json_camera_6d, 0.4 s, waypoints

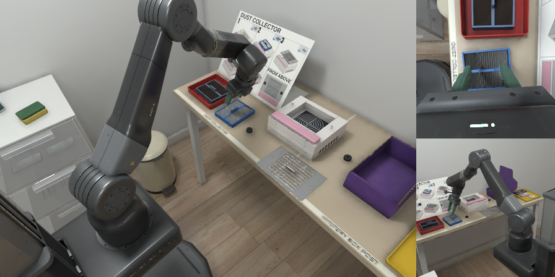R 103 -163 1093, -19 41 89, 77 -49 40, 57. Camera 765, -7 -69 -72
{"arm": {"position": [0.103, -0.163, 1.093], "rotation": [-0.604, -0.766, 0.222, 0.773, -0.495, 0.397], "gripper": 0.057}}

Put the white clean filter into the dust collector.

{"arm": {"position": [0.111, -0.126, 1.128], "rotation": [-0.606, -0.764, 0.223, 0.771, -0.495, 0.402], "gripper": 0.057}}
